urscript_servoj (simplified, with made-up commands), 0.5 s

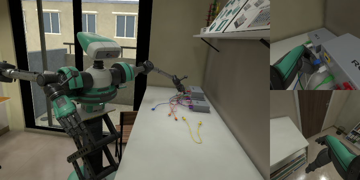R joints 63 117 -43 131 103 -47 53, 416 -336 215, 15 44 -88, 94 -34 -1, 96, tips 15 -12 123, 21 106 124, 4 106 125, -13 107 122, -28 104 102. L joints 52 103 -90 48 -82 25 -91, 184 943 33, 46 23 -86, 47 -88 1, 6, tips 16 -33 124, 15 -62 125, 7 -45 63, -10 -43 57, -22 -42 51. Torso joints 236. Base. Camera 1011 -661 568, -66 69 -29, 71 70 5
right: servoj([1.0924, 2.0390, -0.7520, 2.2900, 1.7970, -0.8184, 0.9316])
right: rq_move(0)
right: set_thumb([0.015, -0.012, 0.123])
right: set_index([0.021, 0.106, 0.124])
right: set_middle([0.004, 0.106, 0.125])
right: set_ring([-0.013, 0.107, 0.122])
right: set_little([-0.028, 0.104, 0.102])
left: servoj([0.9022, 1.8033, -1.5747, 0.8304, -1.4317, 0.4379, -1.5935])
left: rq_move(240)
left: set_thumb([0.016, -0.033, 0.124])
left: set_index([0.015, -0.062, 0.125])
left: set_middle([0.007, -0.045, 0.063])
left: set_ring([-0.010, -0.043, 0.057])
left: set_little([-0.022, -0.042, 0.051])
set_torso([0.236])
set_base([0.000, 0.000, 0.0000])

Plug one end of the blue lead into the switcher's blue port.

right: servoj([1.0914, 2.0377, -0.7513, 2.2892, 1.7961, -0.8188, 0.9322])
left: servoj([0.8790, 1.8030, -1.5544, 0.8391, -1.4808, 0.4356, -1.5477])
left: rq_move(255)
left: set_thumb([0.016, -0.040, 0.122])
left: set_index([0.016, -0.055, 0.123])
left: set_little([-0.021, -0.042, 0.051])
set_base([0.000, 0.000, -0.0001])
